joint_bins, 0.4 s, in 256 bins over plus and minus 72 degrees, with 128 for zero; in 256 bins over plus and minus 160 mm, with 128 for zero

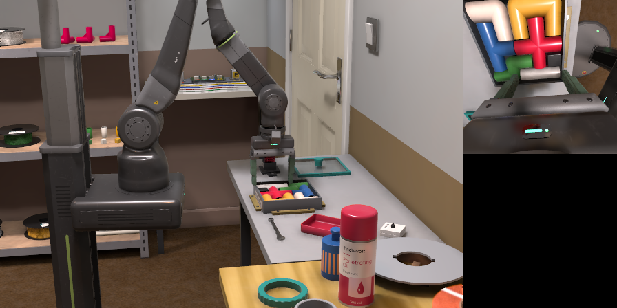R joints 2 32 110 -1 39 -98, 424 -77 46, -1 -1 -100, -99 -11 1, 91. Torso joints 459. Base. Camera 285 -1876 654, 1 96 -28, 100 -2 -2

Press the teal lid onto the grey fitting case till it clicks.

121 118 130 129 124 155 118 128 128 128 128
